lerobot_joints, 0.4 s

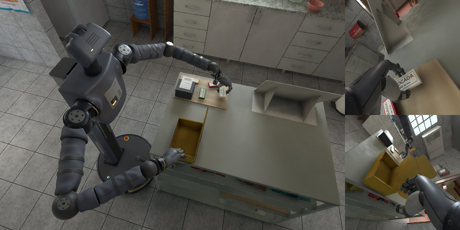R joints 75 71 -85 117 98 -30 -46, 504 -187 1033, 40 14 -90, 20 95 24, 39, tips 15 20 124, 21 74 125, 4 74 125, -13 75 121, -27 77 109. L joints 61 52 -66 64 58 -48 27, 675 445 917, 0 0 -100, -98 -17 0, 40, tips 15 -17 124, 24 -72 126, 7 -73 125, -10 -41 57, -21 -40 52. Torso joints 760. Base. Camera 586 -565 2002, -15 54 -83, 96 28 1
{"right_j1.pos": 74.6, "right_j2.pos": 70.8, "right_j3.pos": -85.3, "right_j4.pos": 117.4, "right_j5.pos": 97.7, "right_j6.pos": -30.4, "right_j7.pos": -46.0, "right_grip.pos": 41, "right_thumb_x.pos": 14.9, "right_thumb_y.pos": 19.6, "right_thumb_z.pos": 124.2, "right_index_x.pos": 21.2, "right_index_y.pos": 73.8, "right_index_z.pos": 125.2, "right_middle_x.pos": 3.5, "right_middle_y.pos": 74.0, "right_middle_z.pos": 124.9, "right_ring_x.pos": -12.7, "right_ring_y.pos": 74.7, "right_ring_z.pos": 121.5, "right_little_x.pos": -27.3, "right_little_y.pos": 76.7, "right_little_z.pos": 109.3, "left_j1.pos": 60.6, "left_j2.pos": 51.9, "left_j3.pos": -66.4, "left_j4.pos": 64.1, "left_j5.pos": 58.2, "left_j6.pos": -47.8, "left_j7.pos": 26.8, "left_grip.pos": 42, "left_thumb_x.pos": 15.2, "left_thumb_y.pos": -17.1, "left_thumb_z.pos": 124.5, "left_index_x.pos": 24.2, "left_index_y.pos": -72.2, "left_index_z.pos": 125.6, "left_middle_x.pos": 6.6, "left_middle_y.pos": -72.8, "left_middle_z.pos": 125.4, "left_ring_x.pos": -9.6, "left_ring_y.pos": -40.9, "left_ring_z.pos": 57.1, "left_little_x.pos": -21.4, "left_little_y.pos": -40.2, "left_little_z.pos": 51.9, "t1.pos": 759.6, "forward.pos": 0.0, "left.pos": 0.0, "turn_left.pos": 0.0}

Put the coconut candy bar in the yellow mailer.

{"right_j1.pos": 74.6, "right_j2.pos": 70.9, "right_j3.pos": -85.3, "right_j4.pos": 117.4, "right_j5.pos": 97.8, "right_j6.pos": -30.4, "right_j7.pos": -46.2, "right_grip.pos": 41, "right_thumb_x.pos": 14.9, "right_thumb_y.pos": 20.2, "right_thumb_z.pos": 124.3, "right_index_x.pos": 21.2, "right_index_y.pos": 73.7, "right_index_z.pos": 125.3, "right_middle_x.pos": 3.6, "right_middle_y.pos": 74.1, "right_middle_z.pos": 124.9, "right_ring_x.pos": -12.6, "right_ring_y.pos": 73.9, "right_ring_z.pos": 121.4, "right_little_x.pos": -27.3, "right_little_y.pos": 76.8, "right_little_z.pos": 109.3, "left_j1.pos": 58.0, "left_j2.pos": 59.3, "left_j3.pos": -65.3, "left_j4.pos": 80.5, "left_j5.pos": 64.3, "left_j6.pos": -47.2, "left_j7.pos": 18.6, "left_grip.pos": 27, "left_thumb_x.pos": 16.0, "left_thumb_y.pos": -29.6, "left_thumb_z.pos": 122.6, "left_index_x.pos": 23.5, "left_index_y.pos": -65.4, "left_index_z.pos": 124.4, "left_middle_x.pos": 6.3, "left_middle_y.pos": -67.0, "left_middle_z.pos": 124.0, "left_ring_x.pos": -10.2, "left_ring_y.pos": -43.5, "left_ring_z.pos": 55.5, "left_little_x.pos": -21.7, "left_little_y.pos": -41.9, "left_little_z.pos": 50.4, "t1.pos": 759.6, "forward.pos": 0.0, "left.pos": 0.0, "turn_left.pos": 0.0}
